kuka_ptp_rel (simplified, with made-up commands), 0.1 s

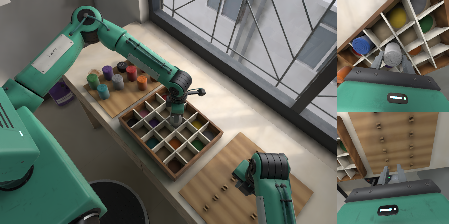R joints 103 71 -96 114 97 -94 43, 503 -382 189, 0 0 -100, 1 -100 0, 25. L joints 105 14 -112 92 104 -71 28, 578 -1 107, 0 0 -100, -71 -71 0, 52. Torso joints 566. Base. Camera 191 -337 935, 38 38 -85, 73 -68 2

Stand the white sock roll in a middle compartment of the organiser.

L: PTP_REL {A1 -0.46, A2 -0.34, A3 -1.00, A4 -0.15, A5 -0.35, A6 1.15, A7 0.09}
L: GRIP(42.4)
